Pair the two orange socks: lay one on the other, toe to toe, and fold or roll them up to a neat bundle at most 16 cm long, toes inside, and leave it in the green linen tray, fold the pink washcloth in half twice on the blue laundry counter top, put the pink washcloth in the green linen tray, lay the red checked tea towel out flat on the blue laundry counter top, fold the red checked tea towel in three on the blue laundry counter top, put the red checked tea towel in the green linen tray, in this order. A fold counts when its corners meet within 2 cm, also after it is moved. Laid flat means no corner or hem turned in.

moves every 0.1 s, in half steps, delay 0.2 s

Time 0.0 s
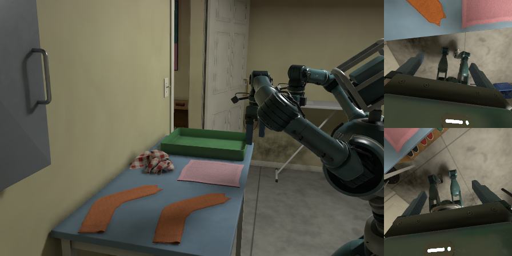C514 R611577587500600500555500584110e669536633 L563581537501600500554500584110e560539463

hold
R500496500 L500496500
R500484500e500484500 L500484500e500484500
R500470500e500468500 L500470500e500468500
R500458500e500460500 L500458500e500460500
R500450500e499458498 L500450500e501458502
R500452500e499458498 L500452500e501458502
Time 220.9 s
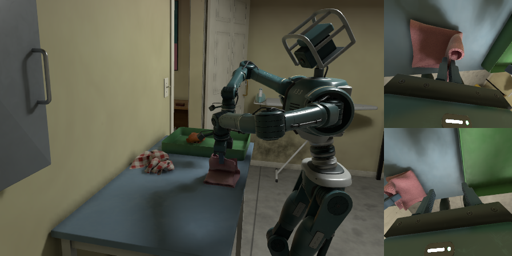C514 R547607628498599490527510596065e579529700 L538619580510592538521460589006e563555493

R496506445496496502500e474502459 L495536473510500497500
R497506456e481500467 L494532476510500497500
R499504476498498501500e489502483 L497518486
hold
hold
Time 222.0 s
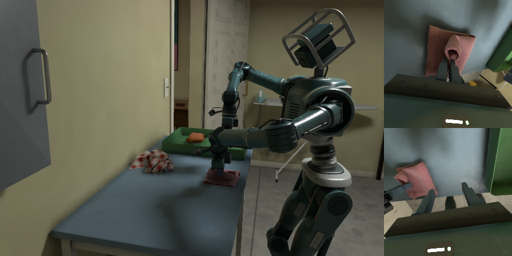C514 R546609612496599487524514596065e570530687 L537628572512587548520451585006e570562485

L499518494500500500510
L499508494500500500507
L499496489500500500514
L498492488
R499500498 L496488488
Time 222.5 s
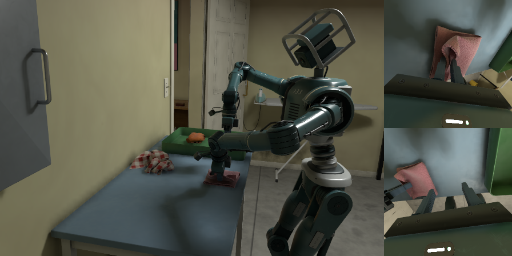C514 R546609612496599487524514596065e570530687 L536631569512587548521450584013e572563484

R496504484502500499500 L494476485
R492508468504500498504 L494460480
R489512449505500497500 L492442468498500501500
R485516438506500499506 L490430455494500501500
R483520432506500499500 L486428442488500502500
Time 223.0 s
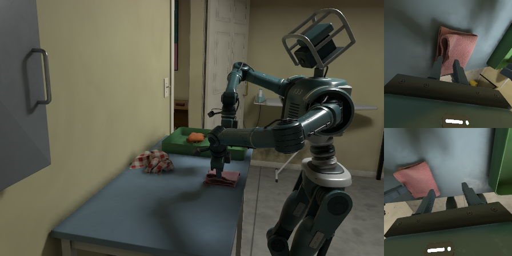C514 R545610608497599489524512596065e568530683 L535624564512587548521450584026e574561481

R483522432506500499508 L484436431481500503500
R484524434506500499500e481514415 L481442424476500506500
R485524433506500499503 L480444423474500507500
R485522436506500499500 L481446424476500506500e515470490
R485522440506500499500 L484452430478500505500e511470494
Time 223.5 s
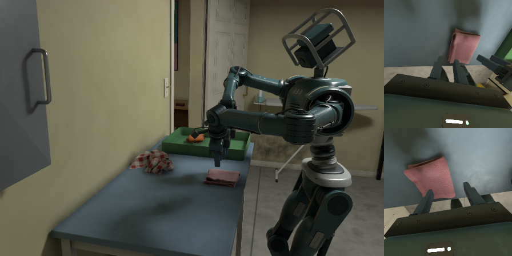C514 R540616589499600495524505597075e561534661 L531606546508594534522465591026e580553476

R488518452504500500500 L486462444481500503500
R491512466503500501500 L490472460486500503500
R495504482 L494484480
R499502494
hold
